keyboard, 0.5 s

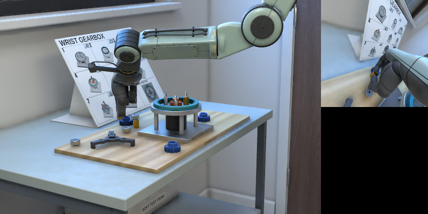R -122 399 1522, -2 100 6, -11 -6 99, 2, tips 23 39 128, 25 69 130, 8 52 82, -13 48 72. Camera 451, 0 24 97, 100 2 0

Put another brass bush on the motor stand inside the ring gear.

> d87 r74 s21 e13 x2 index 0 -1 0 middle 0 1 -4 ring 0 1 -3
